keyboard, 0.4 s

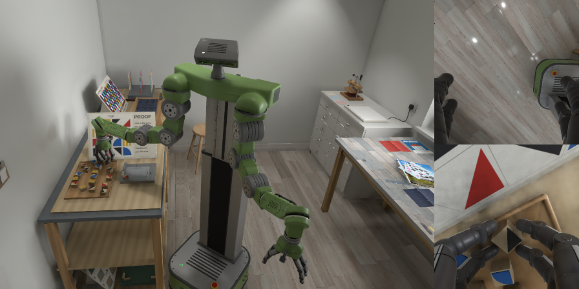R -635 1057 1557, 1 100 0, 95 0 -31, 21, tips 19 -18 146, 18 19 147, -18 19 146, -18 -19 147. L 305 953 746, 0 100 0, -84 0 54, 126, tips 18 74 147, 18 -74 147, -18 -74 147, -18 74 147. Base. Camera 1094, 3 50 86, 100 -5 0

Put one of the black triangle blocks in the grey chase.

R> f2 x15 thumb 0 5 0 index 0 -6 0 middle 0 -5 0 ring 0 6 0
